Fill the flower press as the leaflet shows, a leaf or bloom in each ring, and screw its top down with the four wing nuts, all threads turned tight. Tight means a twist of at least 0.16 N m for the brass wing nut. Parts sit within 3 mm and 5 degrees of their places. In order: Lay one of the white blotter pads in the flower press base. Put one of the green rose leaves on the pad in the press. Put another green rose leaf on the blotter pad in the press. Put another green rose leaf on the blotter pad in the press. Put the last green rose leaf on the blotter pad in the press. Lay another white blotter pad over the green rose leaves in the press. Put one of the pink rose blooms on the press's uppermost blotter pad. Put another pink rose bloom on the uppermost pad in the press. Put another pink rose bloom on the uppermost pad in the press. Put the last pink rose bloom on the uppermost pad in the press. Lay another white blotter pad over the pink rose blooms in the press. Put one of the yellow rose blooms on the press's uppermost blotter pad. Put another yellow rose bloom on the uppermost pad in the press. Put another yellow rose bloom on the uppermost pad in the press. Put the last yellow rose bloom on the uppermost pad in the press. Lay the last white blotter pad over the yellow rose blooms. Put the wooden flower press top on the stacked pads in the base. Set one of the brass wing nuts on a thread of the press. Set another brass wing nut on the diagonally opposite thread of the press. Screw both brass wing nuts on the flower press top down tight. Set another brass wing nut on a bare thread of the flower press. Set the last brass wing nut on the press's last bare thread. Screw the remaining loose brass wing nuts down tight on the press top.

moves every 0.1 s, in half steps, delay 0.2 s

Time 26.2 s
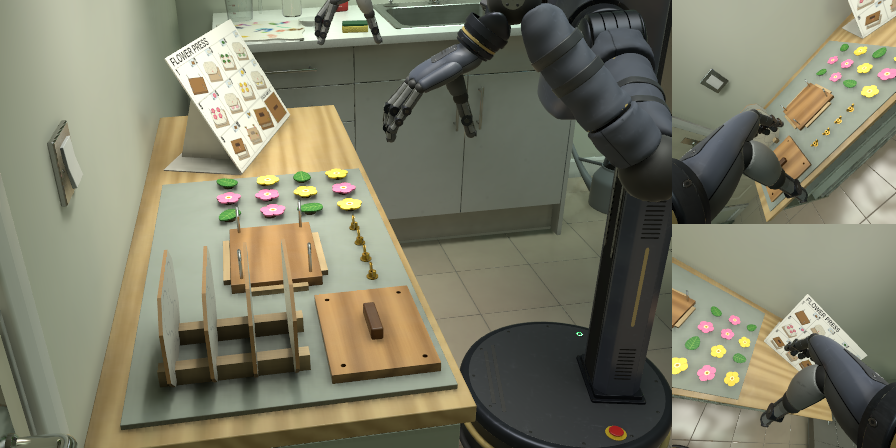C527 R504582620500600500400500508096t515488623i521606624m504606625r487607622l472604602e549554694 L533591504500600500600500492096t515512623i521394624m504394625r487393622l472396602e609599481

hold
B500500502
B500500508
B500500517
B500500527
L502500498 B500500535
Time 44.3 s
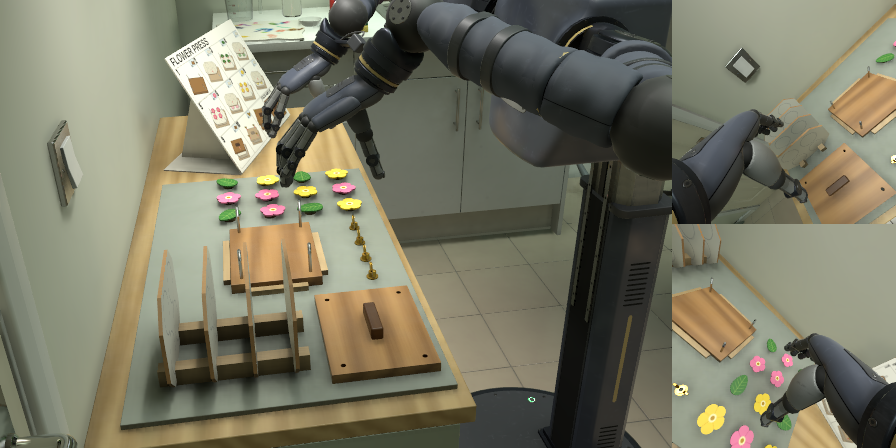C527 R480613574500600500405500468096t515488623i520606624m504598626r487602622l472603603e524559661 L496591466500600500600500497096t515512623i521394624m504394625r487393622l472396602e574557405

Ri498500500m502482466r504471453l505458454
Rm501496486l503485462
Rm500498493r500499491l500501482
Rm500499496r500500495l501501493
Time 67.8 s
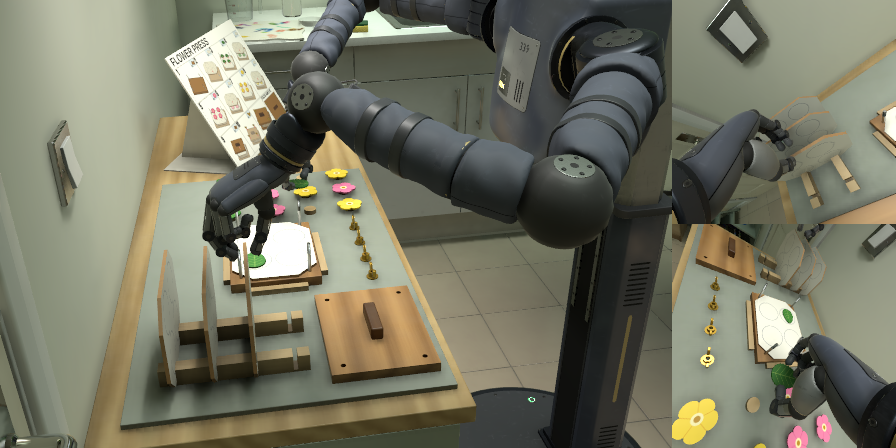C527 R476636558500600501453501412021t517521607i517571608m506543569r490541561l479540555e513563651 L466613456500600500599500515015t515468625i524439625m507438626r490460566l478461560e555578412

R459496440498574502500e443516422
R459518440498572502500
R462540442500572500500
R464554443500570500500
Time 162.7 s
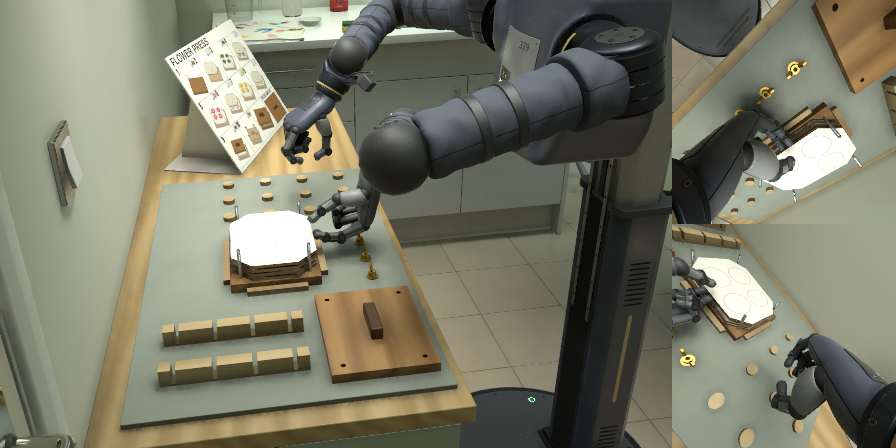C527 R482633577500600500412500452012t517528607i517566608m506543574r490540566l479539560e530574665 L488641525405528485472404499016t515468624i524439626m507435627r490459566l479461560e516584461

hold
R500500498 L500498500
R505504488 L516496501
R515510473500502500500 L530492505
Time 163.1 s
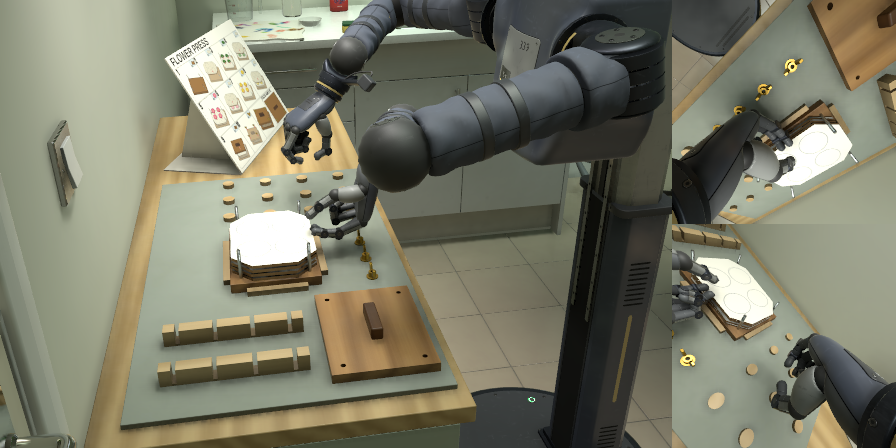C527 R482633577500600500412500452012t517528607i517566608m506543574r490540566l479539560e530574665 L487639525405528485471404499014t515468624i524439626m507438625r490459566l479461560e516583460

R526520453 L534470505
R537528434500504500500 L532442501502498498500
R543532422500506500500e433538437 L529424475515480487500
R546536414500506500500 L528416441533460477500
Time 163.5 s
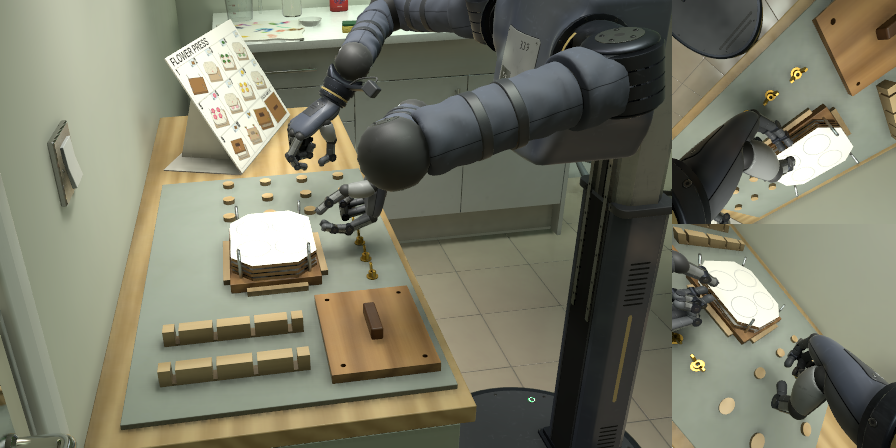C527 R486636570500600500411500453012t517528607i517566608m506543574r490540566l479539560e523580659 L493634526405529485471404499014t515468624i524439626m507438625r490459566l479461560e516581461

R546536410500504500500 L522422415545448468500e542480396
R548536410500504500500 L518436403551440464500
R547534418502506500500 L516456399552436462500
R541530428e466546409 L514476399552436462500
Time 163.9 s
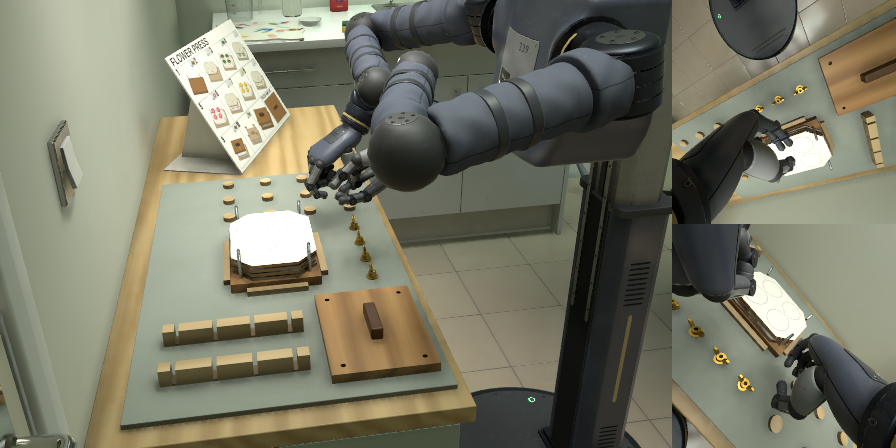C527 R497644551500600500410500457012t517528607i517566608m506543574r490540566l479539560e509591640 L499618512420552469460416463014t515468624i524439626m507438625r490459566l479461560e525578440

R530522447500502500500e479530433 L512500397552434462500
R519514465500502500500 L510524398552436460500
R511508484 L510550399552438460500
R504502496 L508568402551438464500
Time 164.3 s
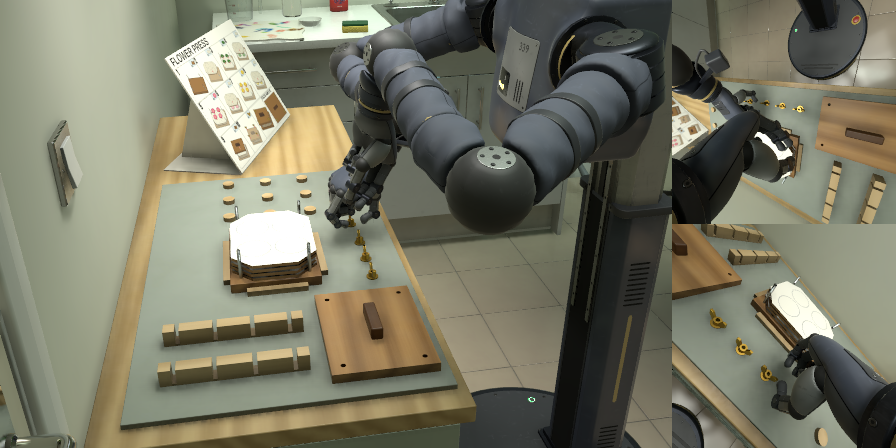C527 R504650538500600500408500460012t517528607i517566608m506543574r490540566l479539560e505598626 L504615492452581465467447422014t515468624i524439626m507438625r490459566l479461560e543580421

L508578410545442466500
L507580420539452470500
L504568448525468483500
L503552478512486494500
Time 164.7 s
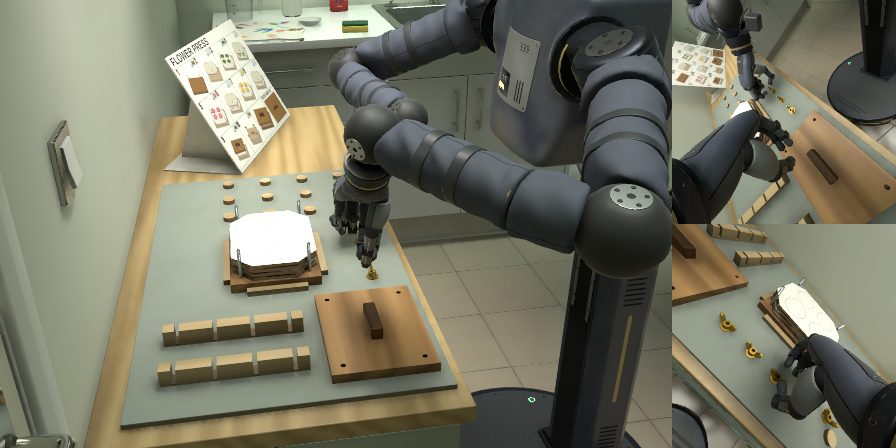C527 R506651536500600500408500460012t517528607i517566608m506543574r490540566l479539560e504600624 L508629472490599488501488401014t515468624i524439626m507438625r490459566l479461560e572584407

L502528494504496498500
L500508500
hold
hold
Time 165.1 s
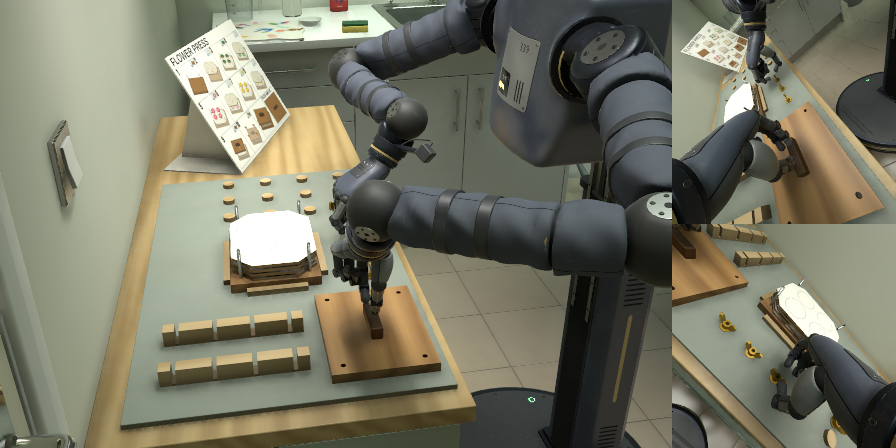C527 R506651536500600500408500460012t517528607i517566608m506543574r490540566l479539560e504600624 L509641465500600500515500401014t515468624i524439626m507438625r490459566l479461560e579586406

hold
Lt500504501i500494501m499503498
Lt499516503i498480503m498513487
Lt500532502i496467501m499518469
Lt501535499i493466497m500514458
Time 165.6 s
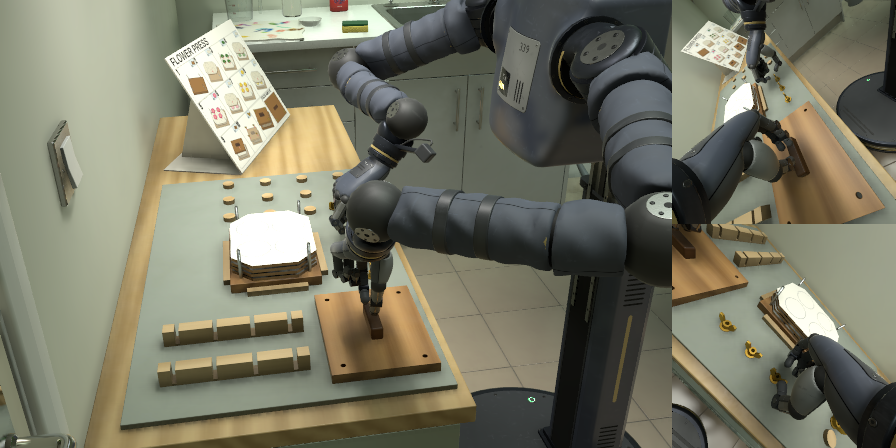C527 R506651536500600500408500460012t517528607i517566608m506543574r490540566l479539560e504600624 L509641465500600500515500401017t515470625i524435626m506440624r490459566l479461560e579586406

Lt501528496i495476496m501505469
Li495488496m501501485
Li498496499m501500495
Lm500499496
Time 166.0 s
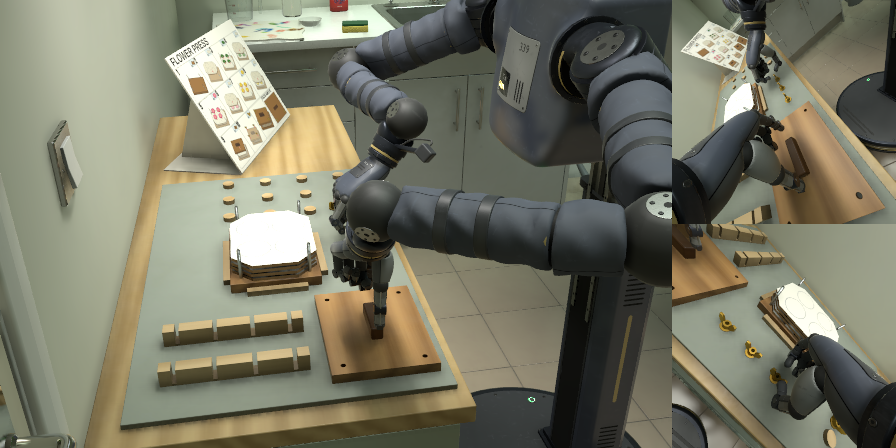C527 R506651536500600500408500460012t517528607i517566608m506543574r490540566l479539560e504600624 L509641465500600500515500401066t515508624i517397625m506457580r490459566l479461560e579586406

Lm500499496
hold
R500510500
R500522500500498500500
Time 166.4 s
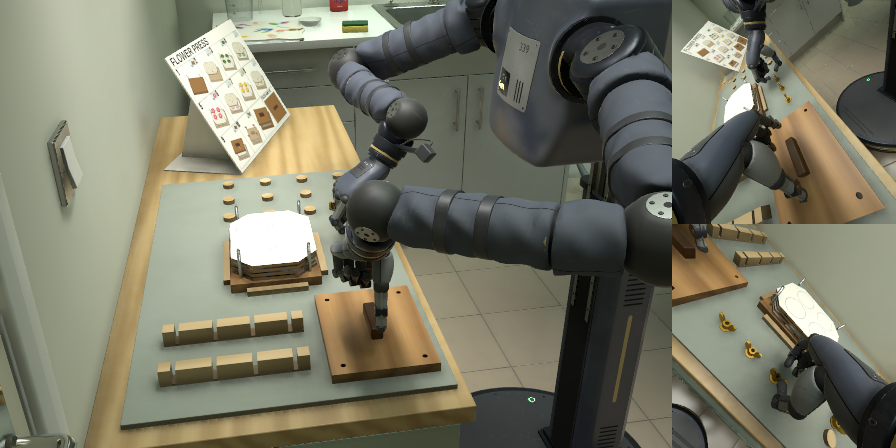C527 R506651536500600500408500460012t517528607i517566608m506543574r490540566l479539560e504600624 L509641465500600500515500401071t515512623i515395624m506457575r490459566l479461560e579586406

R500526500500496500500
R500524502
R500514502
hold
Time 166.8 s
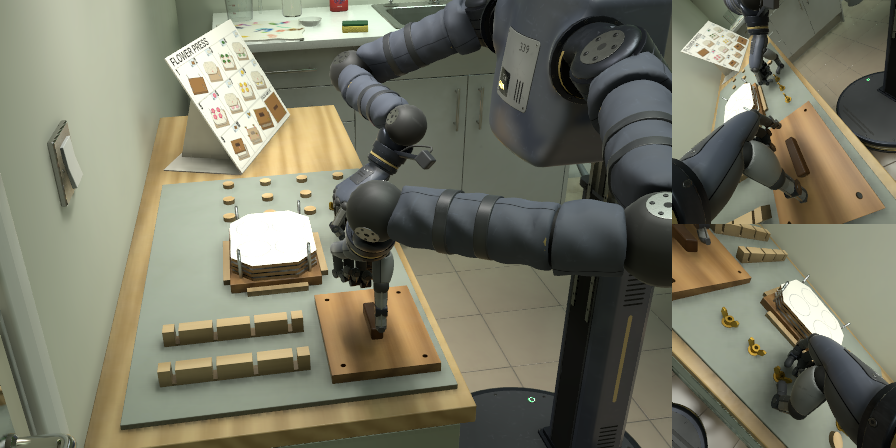C527 R506655536500600500409501459012t517528607i517566608m506543574r490540566l479539560e505602624 L509641465500600500515500401071t515512623i515395624m506457574r490459566l479461560e579586406

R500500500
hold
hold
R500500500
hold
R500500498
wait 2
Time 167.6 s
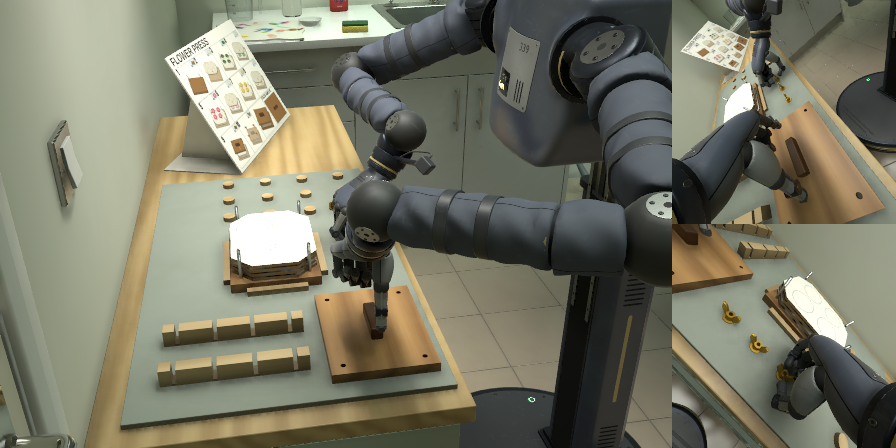C527 R506657536500600500409501458012t517528607i517566608m506543574r490540566l479539560e506602625 L509641465500600500515500401071t515512623i515395624m506457574r490459566l479461560e579586406

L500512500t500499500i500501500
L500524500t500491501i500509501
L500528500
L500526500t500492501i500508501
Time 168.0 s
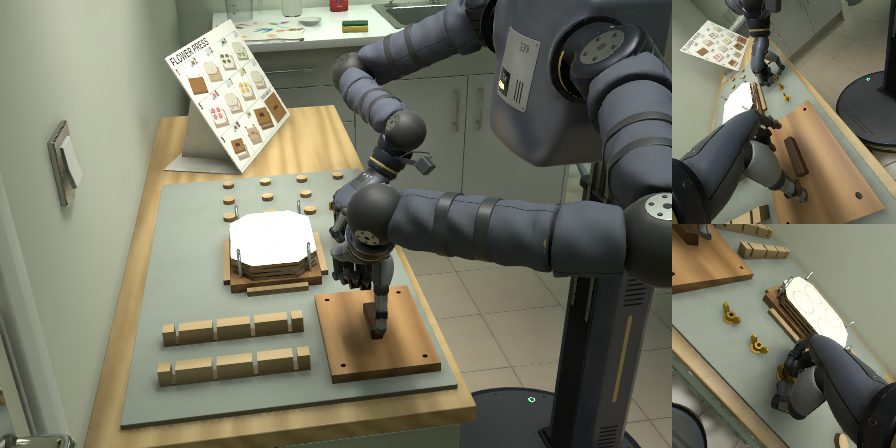C527 R506657536500600500409500458012t517528607i517566608m506543574r490540566l479539560e506603624 L509643465500600500515500401066t515509624i516398625m506457574r490459566l479461560e579587406

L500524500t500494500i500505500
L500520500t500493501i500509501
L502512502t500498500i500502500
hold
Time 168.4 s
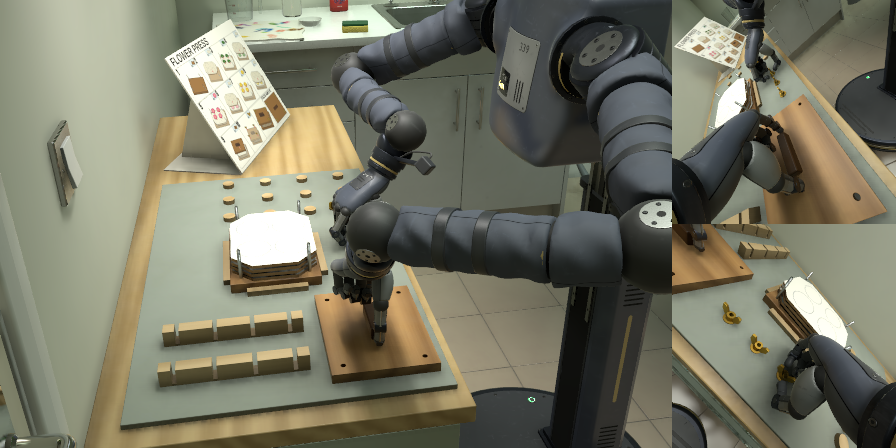C527 R506657536500600500409501458012t517528607i517566608m506543574r490540566l479539560e506603624 L509649465500600500515500401051t515499624i516409625m506457574r490459566l479461560e579589406

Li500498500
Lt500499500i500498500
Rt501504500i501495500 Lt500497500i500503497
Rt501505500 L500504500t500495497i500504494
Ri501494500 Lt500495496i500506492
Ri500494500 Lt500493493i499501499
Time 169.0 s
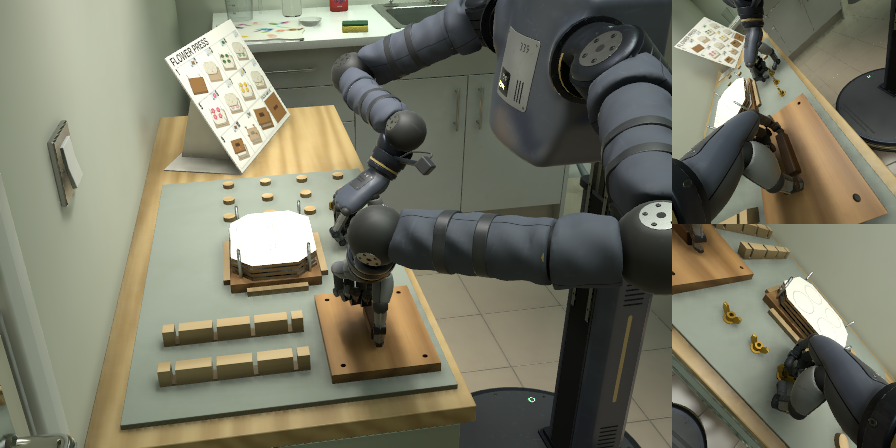C527 R506657536500600500409500458011t517528607i517565608m506543574r490540566l479539560e506603624 L509649465499600500515500401051t515499624i515409625m506457574r490459566l479461560e579589406

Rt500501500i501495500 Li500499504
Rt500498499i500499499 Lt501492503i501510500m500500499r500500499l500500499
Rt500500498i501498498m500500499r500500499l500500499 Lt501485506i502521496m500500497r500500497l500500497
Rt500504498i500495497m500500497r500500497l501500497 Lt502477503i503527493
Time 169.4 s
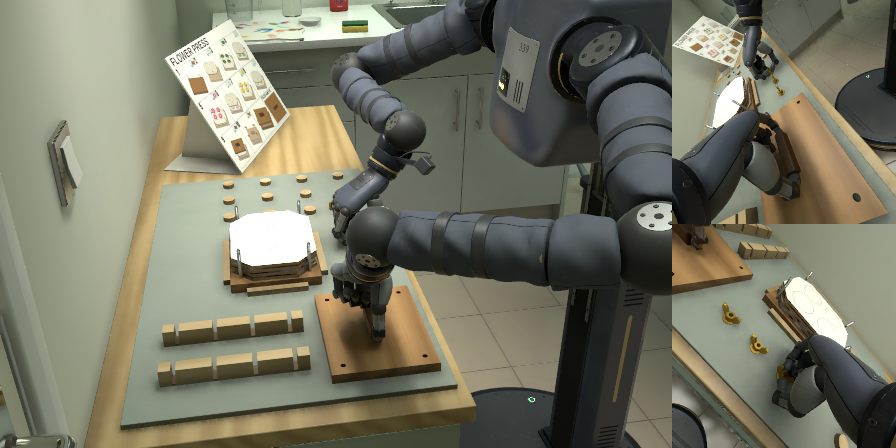C527 R505656536500600500409500459004t518532607i518559609m506543574r490540566l479539560e506602624 L509650465500600500515500401045t515494618i515411621m506457574r490459566l479461560e579589406

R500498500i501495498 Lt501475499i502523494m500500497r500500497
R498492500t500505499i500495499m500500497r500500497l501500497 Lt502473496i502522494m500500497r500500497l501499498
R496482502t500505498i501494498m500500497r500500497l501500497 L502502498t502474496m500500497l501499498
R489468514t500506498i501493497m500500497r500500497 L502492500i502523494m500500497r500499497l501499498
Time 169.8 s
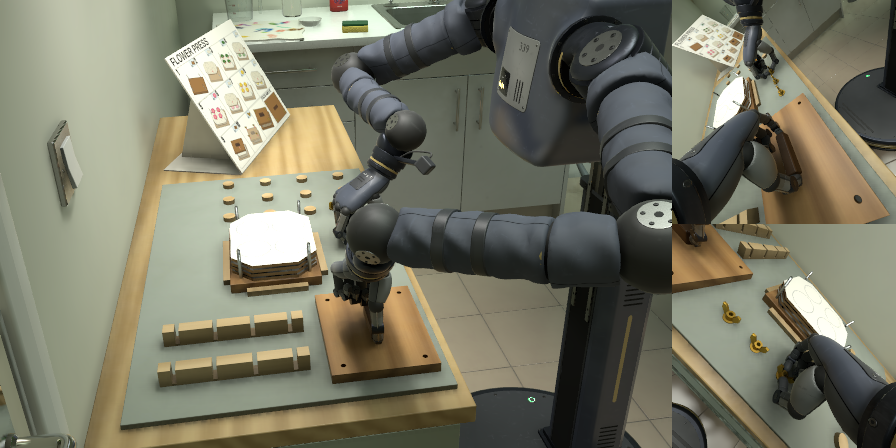C527 R506656536500600500409501459002t518533606i519557607m506543572r490540564l479539558e506602624 L509649465500600499515499401043t515494623i515415620m506457571r490459563l478461557e579589406

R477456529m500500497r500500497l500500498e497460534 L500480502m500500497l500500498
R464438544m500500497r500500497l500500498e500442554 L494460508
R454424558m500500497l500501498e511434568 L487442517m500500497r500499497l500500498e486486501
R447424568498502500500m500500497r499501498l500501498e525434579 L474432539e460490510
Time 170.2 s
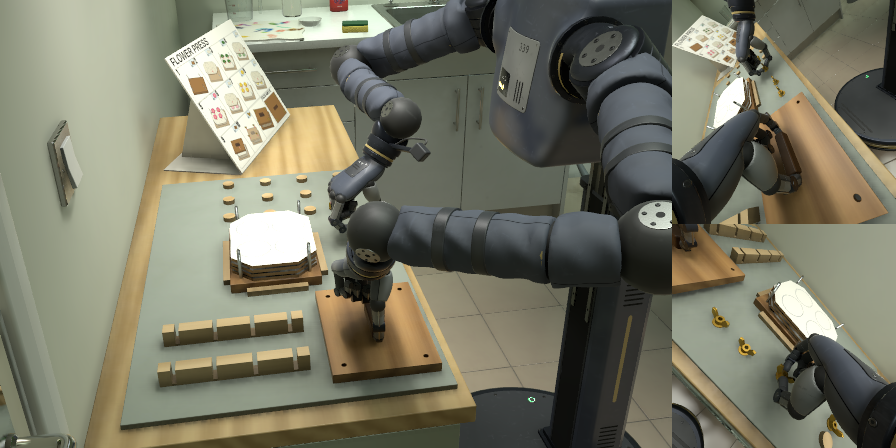C527 R502648540500600500409500458001t517534606i518556608m506544567r491540560l479539554e505594632 L509647465500600499515499401043t516494623i515415619m506457567r490459559l479460554e579588406

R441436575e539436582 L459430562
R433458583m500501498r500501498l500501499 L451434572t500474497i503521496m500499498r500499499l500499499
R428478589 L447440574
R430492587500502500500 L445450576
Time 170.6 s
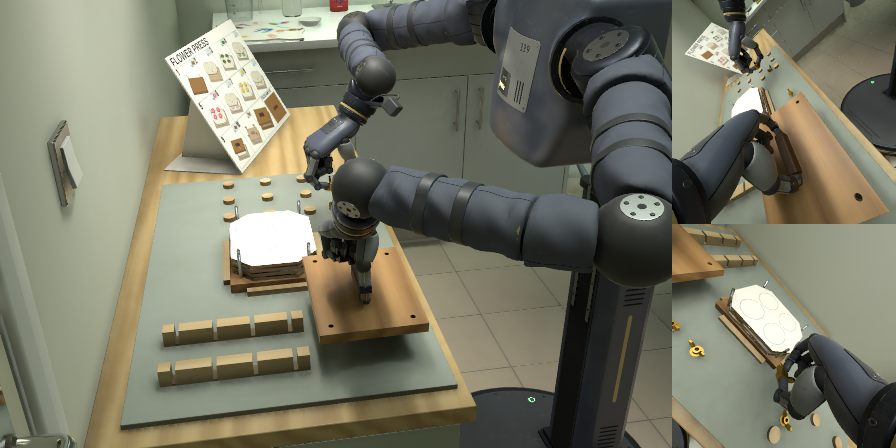C527 R491634553500600500409500459001t517534606i518556608m507544564r490541558l479540552e510583645 L503634473500600500515500401043t516494623i515416619m506457564r490458557l478459552e571587408

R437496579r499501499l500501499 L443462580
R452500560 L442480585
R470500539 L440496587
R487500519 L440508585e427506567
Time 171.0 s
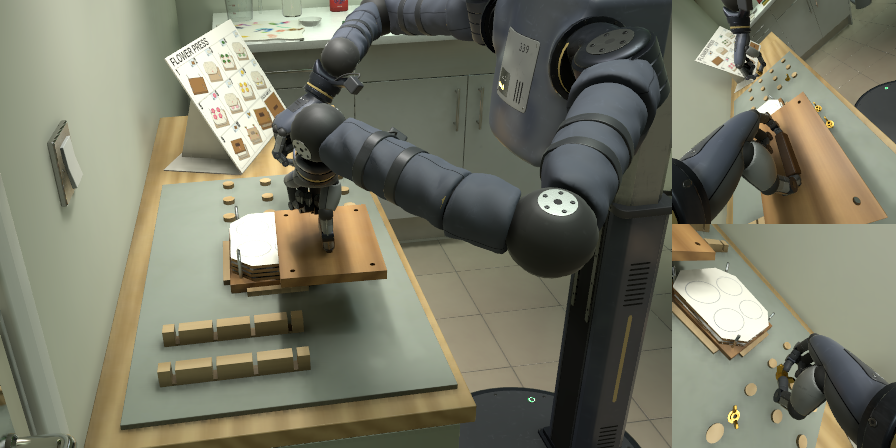C527 R474631573500600500408500460002t517534606i518556608m506545563r490542556l478541551e524576660 L489623492500600500515500401044t514494622i516416619m506456563r490457556l478458551e547589420

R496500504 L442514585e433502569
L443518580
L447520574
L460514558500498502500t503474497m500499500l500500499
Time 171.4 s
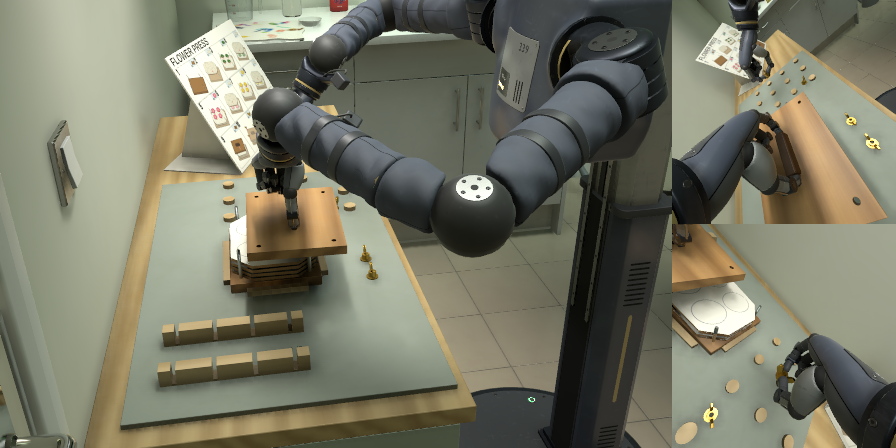C527 R471631577500600500408500460002t517534606i518556608m506545563r490542556l478542551e525576661 L475625511500600500515500401044t514494622i516415619m506456563r490457556l478458551e531591436

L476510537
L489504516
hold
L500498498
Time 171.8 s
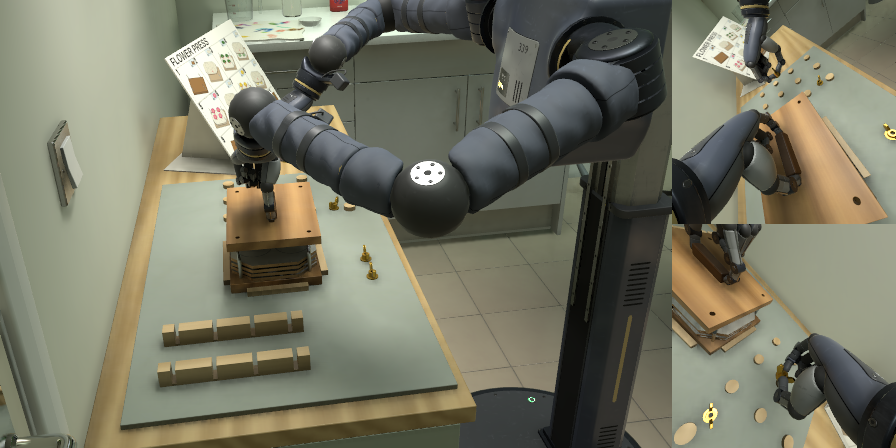C527 R471631577500600500408500460002t517534606i518556608m506545563r490542556l478542551e525576661 L467628522500600499516499401044t514494622i516415619m506455562r490457556l478458551e525591445

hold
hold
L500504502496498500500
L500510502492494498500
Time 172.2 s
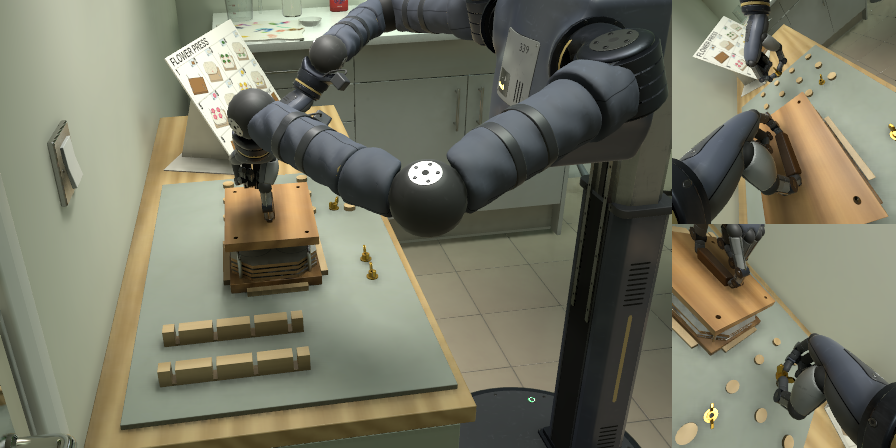C527 R471631577500600500408500460002t517534606i518556608m506545563r490542556l478542551e525576661 L467629522500600500516500401044t514494622i516415619m506455563r490457556l478459551e525592445

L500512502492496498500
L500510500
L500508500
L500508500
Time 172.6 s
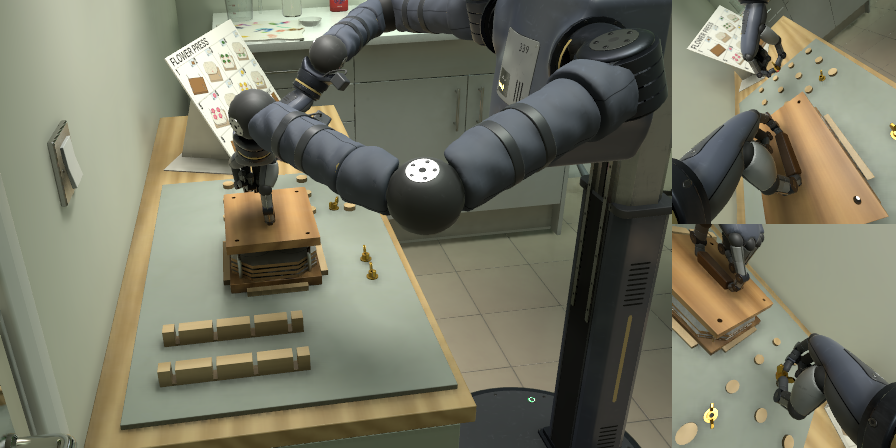C527 R471631577500600500408500460002t517534606i518556608m506545563r490542556l478542551e525576661 L467631522501600495518495402044t514494622i516415619m506455563r490457556l478459551e524591446

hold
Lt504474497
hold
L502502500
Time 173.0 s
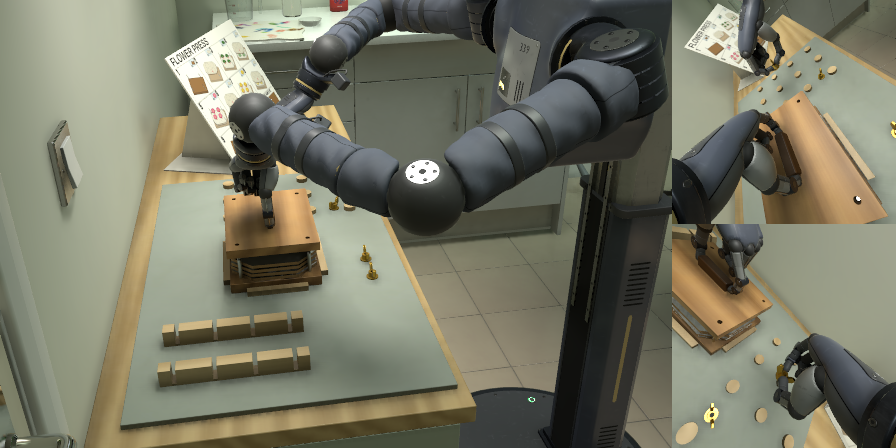C527 R471631577500600500408500460002t517534606i518556608m506545563r490542556l478542551e525576661 L467632522501600496518496402044t514495622i516416618m506455563r490457556l478459551e525592446

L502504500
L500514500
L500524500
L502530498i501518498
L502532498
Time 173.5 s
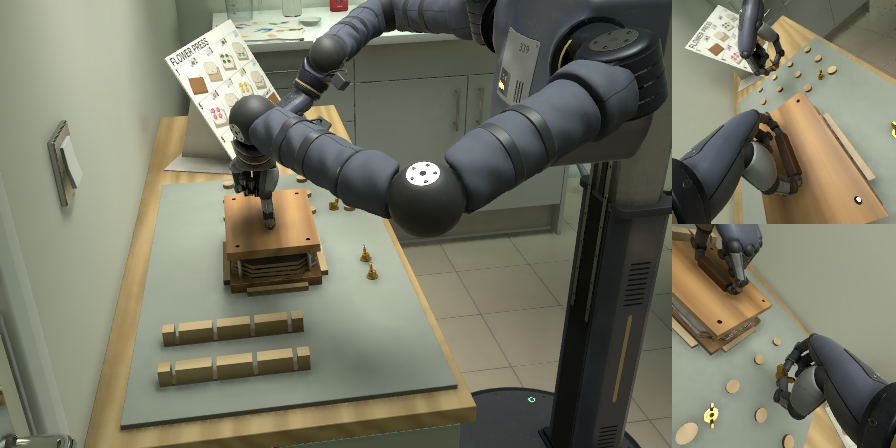C527 R471631577500600500408500460002t517534606i518556608m506545563r490542556l478542551e525576661 L467633523500600497518497402045t515496622i516417617m506455563r490457556l478459551e525593446

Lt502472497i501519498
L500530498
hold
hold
